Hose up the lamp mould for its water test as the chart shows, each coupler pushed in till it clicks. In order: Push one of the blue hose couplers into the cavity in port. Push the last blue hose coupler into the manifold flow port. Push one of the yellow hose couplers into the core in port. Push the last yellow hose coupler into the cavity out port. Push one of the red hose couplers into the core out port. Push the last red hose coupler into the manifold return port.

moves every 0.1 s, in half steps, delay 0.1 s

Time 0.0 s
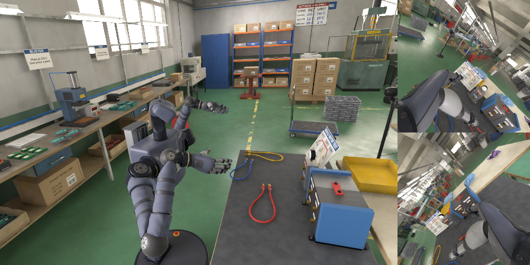C523 R513619464563522575572519434096t515488623i521606624m504606625r487607622l472604602e449664394 L528609598560531426423496436096t515512623i521394624m504394625r487393622l472396602e449663646

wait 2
Ri501500500r500489501l500498501
Ri502500500m501500500r500458494l502476507
Ri502500500m502500500r502437467l506446496
Rm502500500r503449447l507439468
Rr502476457l505461455
Rl501489465
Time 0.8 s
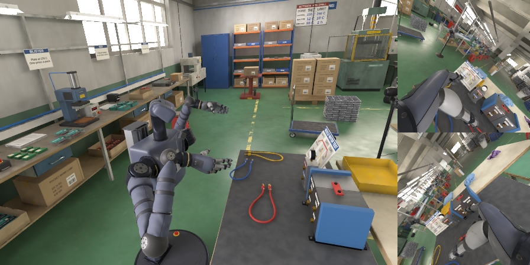C523 R513619464563522575572519434096t515488623i523605624m506606625r489543591l477550598e449664394 L528609598560531426423496436096t515512623i521394624m504394625r487393622l472396602e449663646

Rr500500496l500501484
Rr500500498l500501494
R500498500r500501495l501500497 L500498500
R500492500e500492500 L500492500e500492500
R500482500e500482500 L500482500e500482500
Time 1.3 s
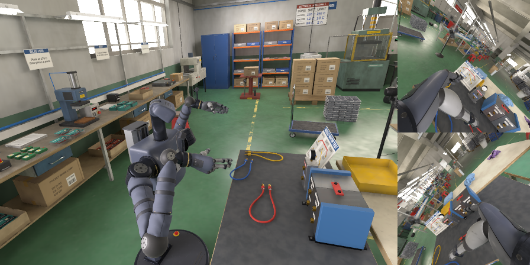C523 R513619464563522575572519434096t515488623i523606624m506606625r490539569l478539561e449664394 L528609598560531426423496436096t515512623i521394624m504394625r487393622l472396602e449662646

R500472500e500472500 L500472500e499472498
R500466500e498466501 L500466500e499466498
R500458500e500458500 L500458500e500458500
R500452500e503452500 L500452500e503452503
R500446500e507448499 L500446500e504448505
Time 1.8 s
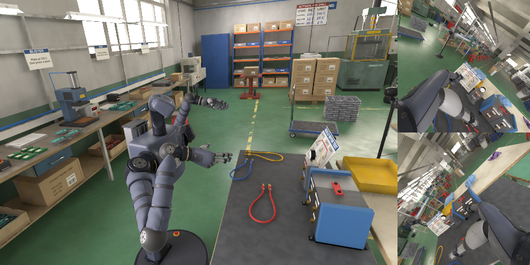C523 R513611464563522575573519434096t515488623i523606624m506606625r490540566l479539560e449656394 L528601598560531426423496436096t515512623i521394624m504394625r487393622l472396602e449654646

R500450500e504450499 L500450500e503450503
R500458500e500458500 L499458498e500460500
R499458498e500458500 L499458498e500460500
R499458498e500460500 L500458500e500460500
R500458500e500458500 L500458500e500458500
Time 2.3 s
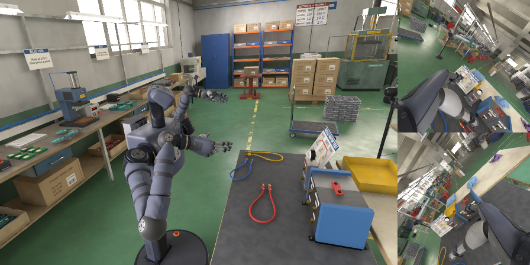C523 R513598464563522575573519434096t515488623i523606624m506606625r490540566l479539560e450644394 L528588598560531426423496436096t515512623i521394624m504394625r487393622l472396602e449642646

R500460500e497460500 L500460500e499460498
R500458500e497458500 L500458500e499458498
R500456500e500456500 L500456500e500456500
R500458500e500458500 L499458498e500458500
R500458500e500458500 L500456500e500458500
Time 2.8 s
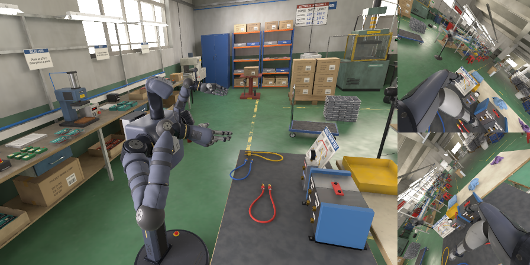C523 R513587464563522575572519434096t515488623i523606624m506606625r490540566l479539560e450632394 L528577598560531426423496436096t515512623i521394624m504394625r487393622l472396602e449630646

R500454500e500456500 L500454500e500456500
R498454501e500454500 L500454500e500454500
R498454501e500454500 L500454500e500456500
R500456500e500456500 L500456500e500456500
R502456499e500456500 L500456500e500456500
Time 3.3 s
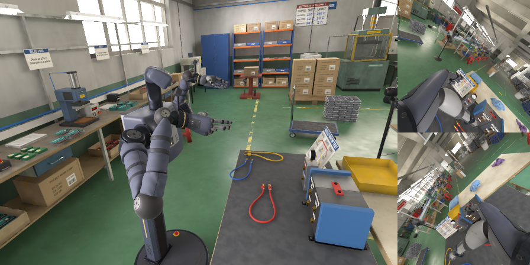C523 R513575464563522575573519434096t515488623i523606624m506606625r490540566l479539560e450620394 L528564598560531426423496436096t515512623i521394624m504394625r487393622l472396602e449618646

R500458500e500458500 L500458500e500458500
R499458498e500458500 L500458500e500460500
R499460498e500460500 L500460500e500462500
R500462500e497462500 L499462498e499462498
R500458500e500458500 L499456498e500458500
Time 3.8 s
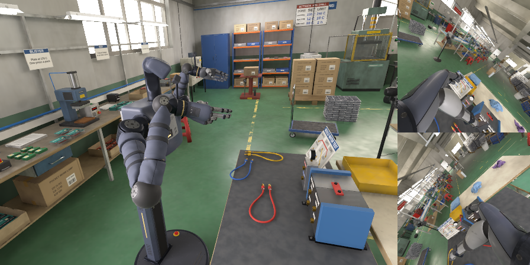C523 R513563464563522575572519434096t515488623i523606624m506606625r490540566l479539560e450609394 L528553598560531426423496436096t515512623i521394624m504394625r487393622l472396602e449607647

R500456500e500456500 L500456500e500456500
R500458500e500458500 L500458500e499460498
R500462500e497462500 L500462500e497462497
R500466500e494466500 L498468501e496468495
R500474500e494474500 L498474501e496476495
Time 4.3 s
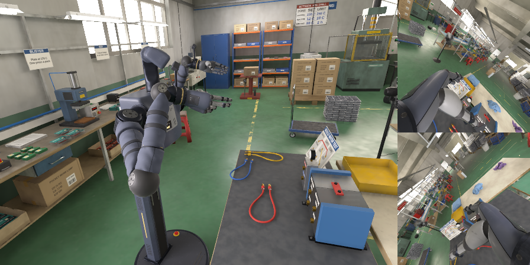C523 R513552464563522575572519434096t515488623i523606624m506606625r490540566l479539560e450598394 L528542598560531426423496436096t515512623i521394624m504394625r487393622l472396602e449596646

R500484500e497484500 L500484500e499484498
L500492500e500492500
R500498500
hold
hold
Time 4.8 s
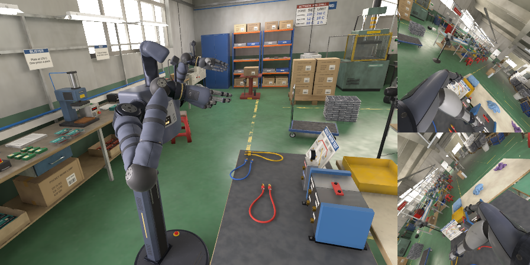C523 R513549464563522575572519434096t515488623i523606624m506606625r490540566l479539560e449594394 L528539598560531426423496436096t515512623i521394624m504394625r487393622l472396602e449592646

hold
B500500501
B499500507
B497500515
B496500524
R498498504 B495500532
B494500540
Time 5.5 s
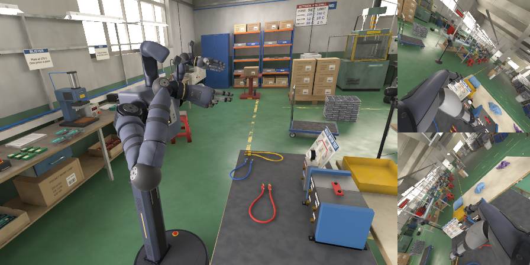C523 R515549467560522577575519437096t515488623i523606624m506606625r490540566l479539560e453594396 L525539602563531428426496433096t515512623i521394624m504394625r487393622l472396602e443592647

B492500548
L498500501 B491500555
B490499561
R498498501 B490499566
B489499571
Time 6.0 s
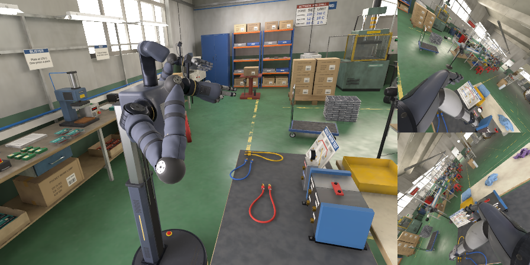C523 R520549486545522587585519451096t515488623i523606624m506606625r490540566l479539560e473594404 L505539620575531441439496421096t515512623i521394624m504394625r487393622l472396602e417593649

L498500501 B488499575
R500500500 B487499579
B487499581
L497498500 B486499583
B486499584
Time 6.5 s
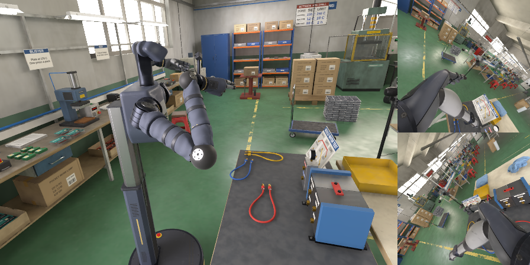C523 R522549515519522596595519477096t515488623i523606624m506606625r490540566l479539560e499594423 L470539640588531464464496407096t515512623i521394624m504394625r487393622l472396602e377593643

B486499585
B487499584
B487499582
B487499579
B487499576
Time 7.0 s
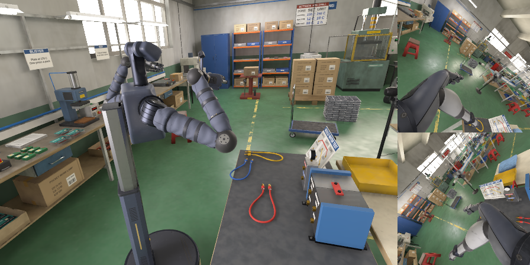C523 R514549547488522597598519508096t515488623i523606624m506606625r490540566l479539560e521594452 L426539649595531493494496400096t515512623i521394624m504394625r487393622l472396602e337593623

B488499572
B489499568
B490499562
B491499555
L504500499 B493499548
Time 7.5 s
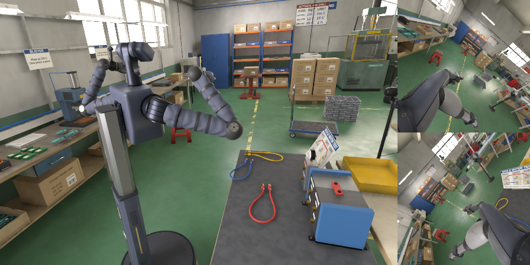C523 R499549570463522590593519533096t515488623i523606624m506606625r490540566l479539560e531594480 L388539646593531518520496402096t515512623i521394624m504394625r487393622l472396602e309593598

B494499541
R502500499 B495499534
B495499526
R502500499 B497500517
R503500497 L503498500 B499500508
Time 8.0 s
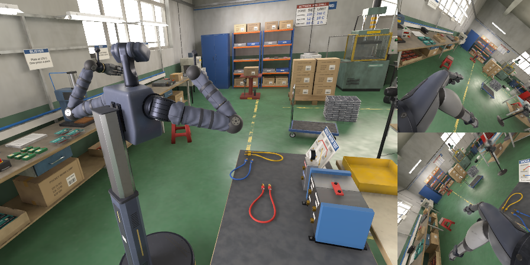C523 R489549581451522584587519546096t515488623i523606624m506606625r490540566l479539560e534594496 L368539640590531532534496406096t515512623i521394624m504394625r487393622l472396602e297593581

R503500497 B503500501
B512500497
B524499493
B536499489
B545499488
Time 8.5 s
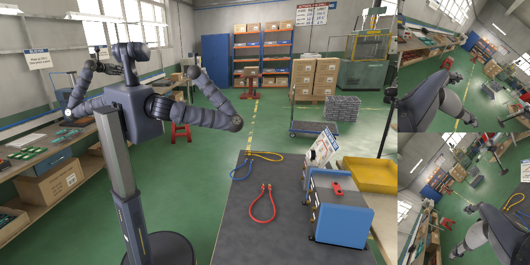C523 R492548582451522584587518546096t515488623i523606624m506606625r490540566l479539560e537594499 L371538642590530531534496406096t515512623i521394624m504394625r487393622l472396602e300592585

B554499486
B560499483
B565499481
B566499479
L503500500 B566499478
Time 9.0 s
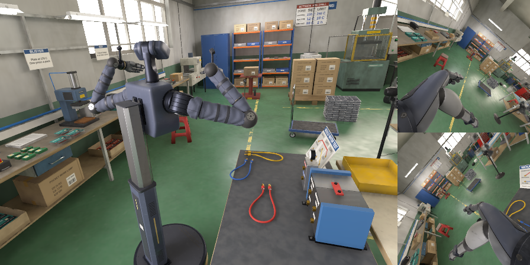C523 R518548597456522587590519540096t515488623i523606624m506606625r490540566l479539560e557594511 L401538664592531526528496404096t515512623i521394624m504394625r487393622l472396602e326592610

B563499479
B558499481
B551499484
B541499487
B531500490
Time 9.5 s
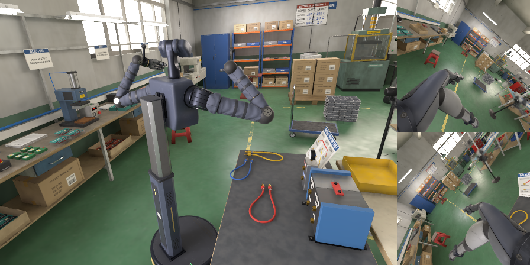C523 R548549611463522590592519534096t515488623i523606624m506606625r490540566l479539560e579594521 L436539687593531519521496402096t515512623i521394624m504394625r487393622l472396602e356592638

B519500495
hold
hold
hold
hold
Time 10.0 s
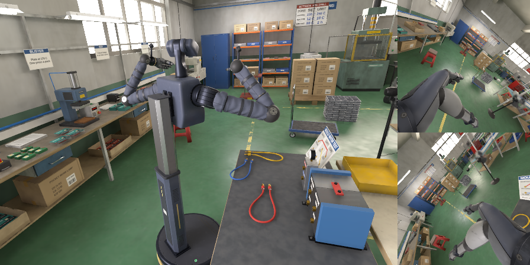C523 R555549615464522591593519532096t515488623i523606624m506606625r490540566l479539560e586594524 L445539692594531518520496402096t515512623i521394624m504394625r487393622l472396602e364592644

hold
hold
hold
L497500500
hold
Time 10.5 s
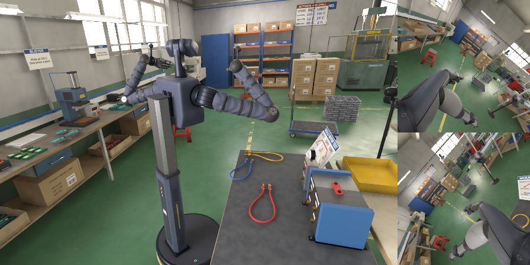C523 R555549614464522591593519532096t515488623i523606624m506606625r490540566l479539560e585594524 L445539692594531517519496402096t515512623i521394624m504394625r487393622l472396602e365592644

hold
Rt500501500i501498501m500499500
R504502499t500509501i500488501m500491500
R505504496t500512501i500486501m500488500
Rt500514501i500488500m500488500
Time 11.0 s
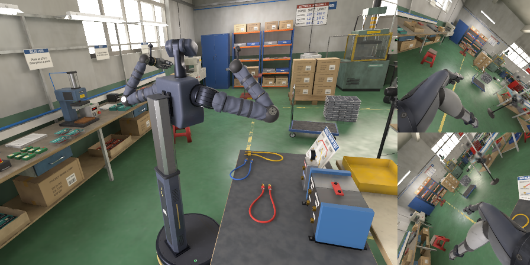C523 R555549614464522591593519532096t515490623i524601626m506604625r490540566l479539560e585594523 L445539691594531517519496402096t515512623i521394624m504394625r487393622l472396602e365592644

Rt500510500i500490499m500488500
Rt500508500i500489500m500488500
Rt500508500i500488500m500488500
R501500502t500511500i500488500m500488500
Rt500511500i500488500m500488500
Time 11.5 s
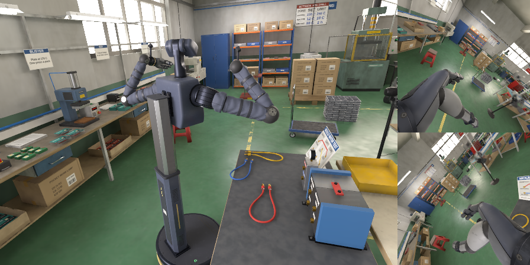C523 R555549613464522591593519532060t515508624i523581625m506584625r490540566l479539560e585595523 L445538691594531517519496402096t515512623i521394624m504394625r487393622l472396602e365592644

Rt500511500i500495500m500488500
Rt500510500i500495500m500495500
R496500501501496504500t500499500i500498500
R490500506505494512500t501511498i499491499m500494498r500500498l500500498
R485500510509492519500t500503500i500499500m500498500r500501500l500500499e495516504
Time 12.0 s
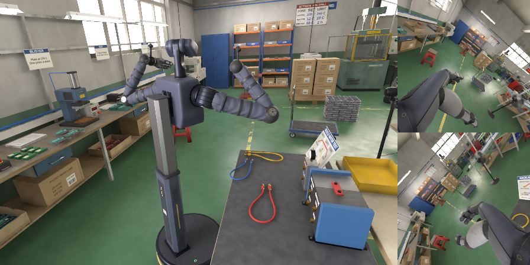C523 R555549613463521591592520533033t515522625i523569625m506570625r490540566l479539560e585595523 L445538691594531517519496402096t515512623i521394624m504394625r487393622l472396602e365592644

R479498513512488526500t501513498i500495499m500494499r500500499e493522504
R475496514516484534500t499499501i501503501m500502501e488532508
R471494515517482541500r500500501l500500501e488540510
R469490513519478550500r500500501e482544510
R468486512523476557500t500498500i500501500e478552508
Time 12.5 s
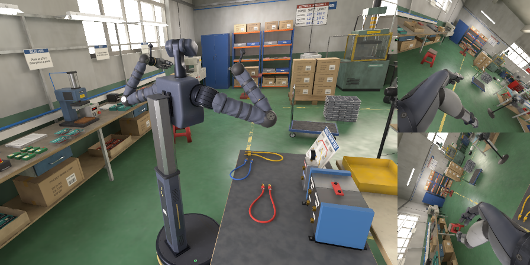C523 R548547617450499587580539547025t515527624i524567626m506567625r490540565l479539559e583602525 L445538691594531517519496402096t515512623i521394624m504394625r487393622l472396602e365592644

R471482506526474567500e470558508
R477476501526472576500e465564509
R488472495527470583500e458566507
R501470486528468590500e451570505
R517470477530468599500e443574502
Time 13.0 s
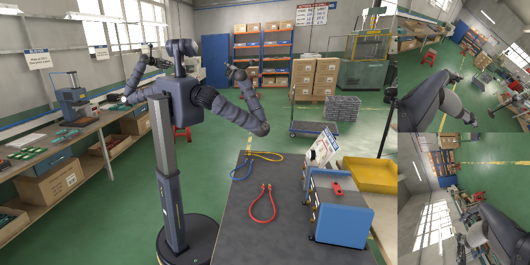C523 R542540617449447567530562572028t515526624i524568626m506569625r490540566l478539560e575617527 L445538691594531517519496402096t515512623i521394624m504394625r487393622l472396602e365592644

R535472470532466604500e433574499
R555480463536464609500e425574496
R577494455539464612500e415572494
R596512446541464615500e408568492
R611534439547466618500e399562490
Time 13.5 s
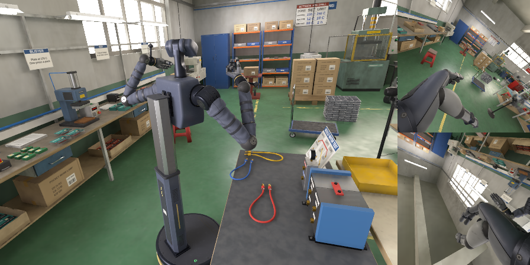C523 R556532607509407536454528584028t515525624i524568626m506569625r490540566l478539560e557636527 L445539691594531517519496402096t515512623i521394624m504394625r487393622l472396602e365592644

R623560431552468619500e390556486
R626588423561472616500e383548484
R621618414567480614500e379538483
R610648404571488610500e375530481
R593676396573496606500e373518478
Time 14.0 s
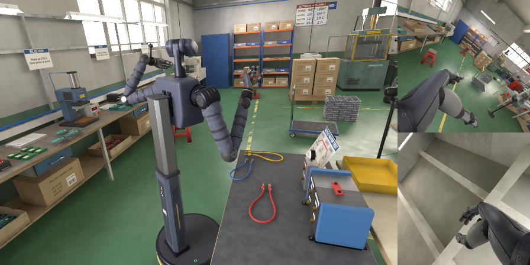C523 R591552587587452512454431556028t515525624i524568626m506569625r490540566l478539560e528649522 L445538691594531517519496402096t515512623i521394624m504394625r487393622l472396602e365592644

R568694389576508601500e374508480
R540704375580520592500e378496478
R517702367581528581500e391486472
R507700370576530572500e415478457
R503708375570530566500e443472441
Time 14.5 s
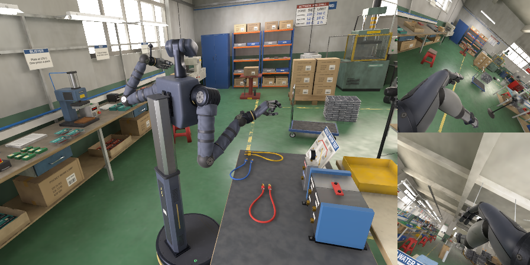C523 R607606556594534501534406490028t515525624i524568626m506569625r490540566l478539560e496650514 L445539691594531517519496402096t515512623i521394624m504394625r487393622l472396602e365592645

R493714376564534561500e461468431
R473708368558540558500e468464430
R452688359553548552500e474460433
R435660355545556546500e479458436
R424634357537560540500e484458442
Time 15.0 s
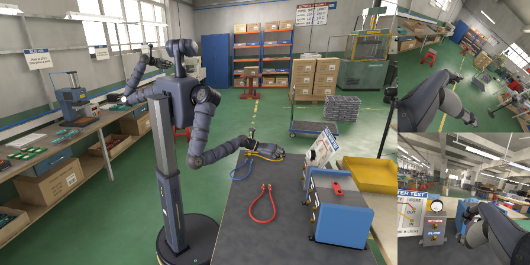C523 R601662521564576508558458431028t515525624i524568626m506569625r490540566l478539560e484641496 L445538691594531517519496402096t515512623i521394624m504394625r487393622l472396602e365592645

R418610362529560533500e487460448
R417586371522560529500e489462454
R419566382517556522500e493466461
R424548397510552518500e494468466
R431534411506546513500e496472471
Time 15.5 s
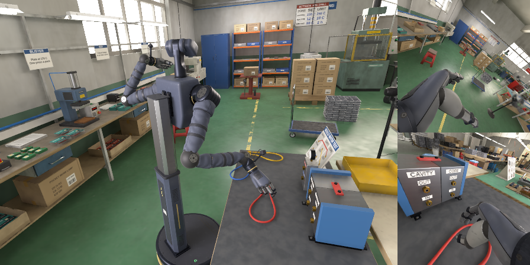C523 R579691485543590501518493402028t515525624i524568626m506569625r490540566l478539560e480630483 L445538691594531517519496402096t515512623i521394624m504394625r487393622l472396602e365592644

R443522428504538510500e499476477
R453516443502530509500e500482482
R467510459500522506500e500486487
R478506474500514503500e501492492
R491502489500506503500
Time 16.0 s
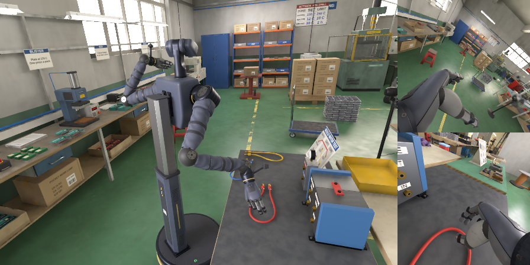C523 R564697466534594492486497401028t515525624i524568626m506569625r490540566l478539560e479624477 L445538691594531517519496402096t515512623i521394624m504394625r487393622l472396602e365592644

hold
hold
hold
R505508496501500507500
R509518492502500514500
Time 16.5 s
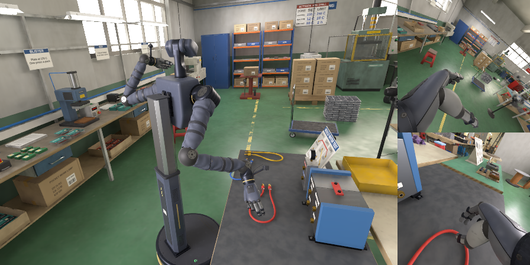C523 R563698465533594491483496401028t515525624i524568626m506569625r490540566l478539560e479624477 L445538691594531517519496402096t515512623i521394624m504394625r487393622l472396602e365592645

R514532488501500520500
R515544487500498521500
R512548490500498516500
R506544495501500510500e531514505
R502536499
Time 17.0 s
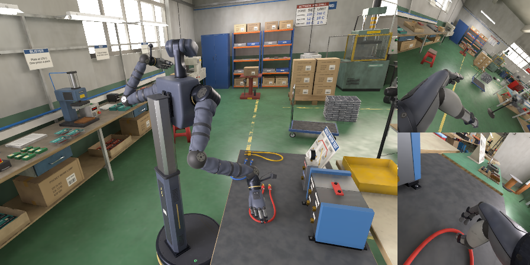C523 R566708462518598492485495401028t515525624i524568626m506569625r490540566l478539560e489628477 L445538691594531517519496402096t515512623i521394624m504394625r487393622l472396602e365592645

R500526500
R498516501
R500508500
hold
hold
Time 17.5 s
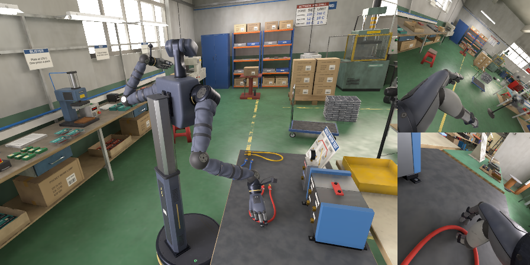C523 R566713462517598492485495401027t515526624i524568626m506569625r490540566l478539560e492630478 L444539692594531517519496402096t515512623i521394624m504394625r487393622l472396602e365592644

hold
Rt500504501i500494500m500495500
R499502498t500504500
R485500495500498500500t500505500i500494500m500495500
R467498486497496500500t500507500i500494500m500495500
R448496476495494497500t500505500i500494500m500495500
R433494468493492495500t500505500i500493500m500495500e443462486
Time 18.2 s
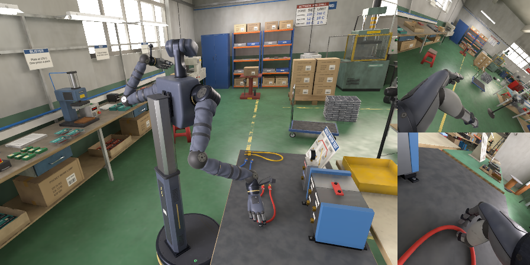C523 R563713461517598492486494401016t515530625i524561626m506563626r490540566l478539560e488628477 L445539691594531517519496402096t515512623i521394624m504394625r487393622l472396602e365592644

R418496460492490497500t500507500i500493500m500495500e436452484
R410498451490488495500i500493500m500495500e433450489
R412498441492488494500t500508499i500492498m500495499e427460507
R418498433493490495500t499509499i499493498m500494500e422478533
R425500425495492497500t499508499i499496499m500495500e435486535
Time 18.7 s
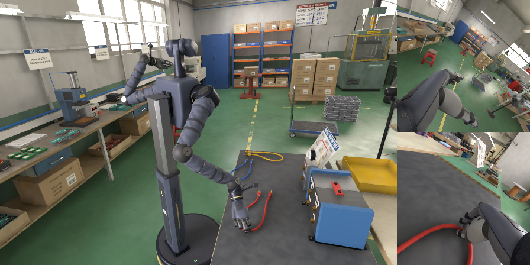C523 R542712449522597487495488401004t516534626i525552626m506555625r490540566l478539560e471617475 L445538691594531517519496402096t515512623i521394624m504394625r487393622l472396602e365592645

R431500417495492497500t499506498m500495500e458480515
R441500411495494497500t500508497i499498499m500498499e480476496
R449500407496496498500t500514496i499495498m500497498r500500499l501500499e495478488
R456500403t501519495i498493498m500495497r500500497l501500497
R459500403499498498500t501521493i498492497m499493496e506502498
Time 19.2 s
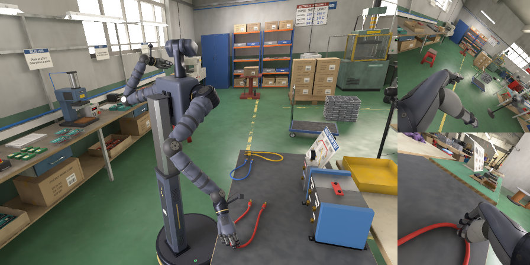C523 R525712426525595484501484401000t515535626i524549625m506552626r490540566l479539560e462612478 L444539692594531517519496402096t515512623i521394624m504394625r487393622l472396602e365592645

R463498405r500500497l501500497e508514503
R464500409r500500497l501501497e517520501
R472500421e525516492
R479500433r500500497l500500498e528510486
R487500448r500500497l500500498e526508488
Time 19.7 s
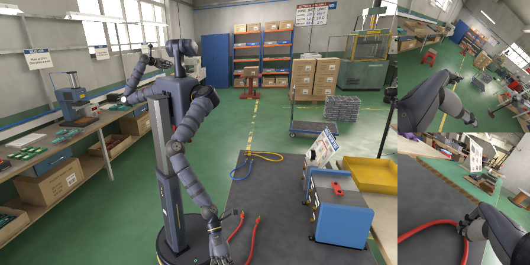C523 R516712402526595484502483401000t515539625i524545624m505553626r490540561l479540555e466614477 L444539692594531517519496402096t515512623i521394624m504394625r487393622l472396602e365592645

R489500462l500500498e522506492
R491500481r500501498l500501498e513504497
Rm500492496r500501498e504502499
Rl500501499
Rr500501499l500501499
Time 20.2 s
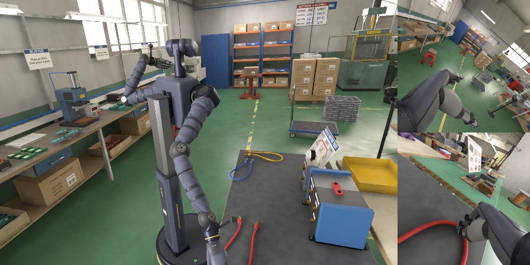C523 R513712394526595484502483401000t515539625i524545624m505553626r490540558l479540552e470615475 L445539691594531517519496402096t515512623i521394624m504394625r487393622l472396602e365592644

R502494499t501517494i498497499
R502466499t501510496i499503500m500498497r500500501l500500501
R502436499t500497499i501513503m501508499r500499503l500499503
R498424501t500488499i502520501m500514499r500499507l500499505e453448498
R498422501t499485500i501522502m500514500l500499504e447480527
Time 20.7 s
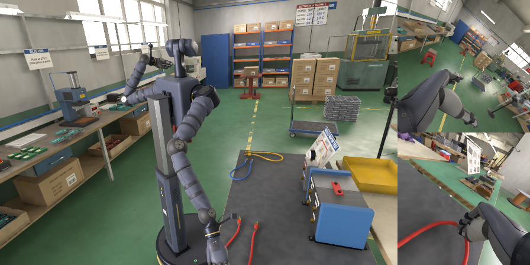C523 R514705394526595484502483402000t516540624i523548624m506556625r490541558l478541552e467608472 L445538691594531517519496402096t515512623i521394624m504394625r487393622l472396602e365592644

R498420501i499513499m500509500r500500504e447498540
R500418500t500495500m500503500r500500503l500500502e455500539
R500420500e462500536
R500420500l500500502e468500533
R500422500l501499502e474496525
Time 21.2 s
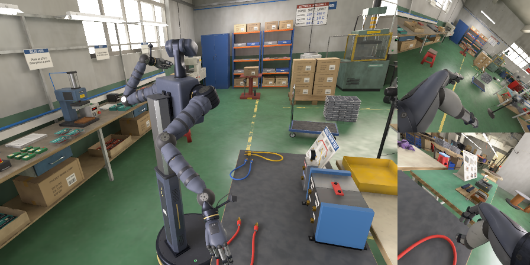C523 R513683394526595484501483401028t515525624i523569625m506569625r490540565l478540557e454605480 L445539691594531517519496402096t515512623i521394624m504394625r487393622l472396602e365592644

R500426500e480498520
R500450500e488500513
hold
R502498499
hold
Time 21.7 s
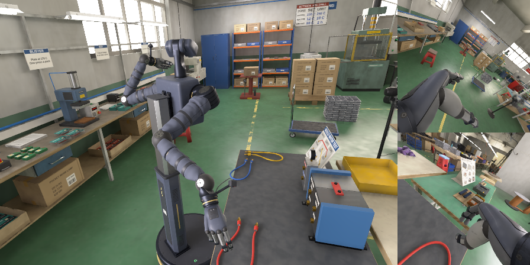C523 R513668394526595484502483401029t515525624i523569625m506568625r490540566l479539559e450605485 L444539692594531517519496402096t515512623i521394624m504394625r487393622l472396602e365592645

hold
hold
R501500502500498500500
R511504506498496501500
R529510515498490504500
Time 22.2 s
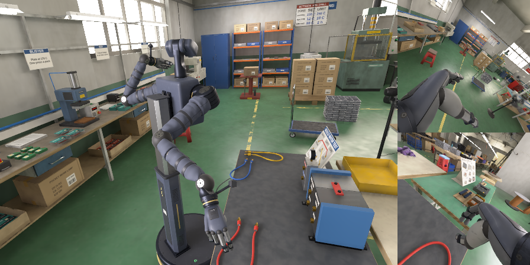C523 R513668394526595484502483401029t515525624i523569625m506568625r490540566l479539559e450605485 L445538691594531517519496402096t515512623i521394624m504394625r487393622l472396602e365592645

R552516526497482508500e514524501
R572518538495472510500e521536503
R594520551492464512500e528544505
R613516563489458515500e535548504
R629514579484452519500e542554506
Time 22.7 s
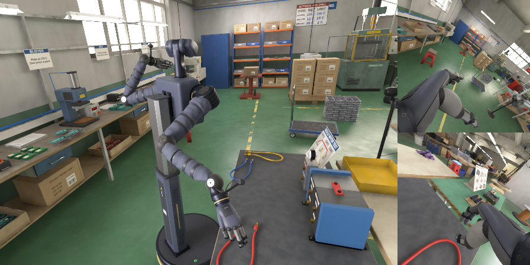C523 R528672402522596485523480405029t515525624i523569625m506568625r490540566l479539559e454612485 L445538691594531517519496402096t515512623i521394624m504394625r487393622l472396602e365592645

R635518600481444527500e547560512
R624532631477440541500e548560516
R602540658473440555500e548556522
R586528669469440559500e548554525
R577510671469446550500e552552529
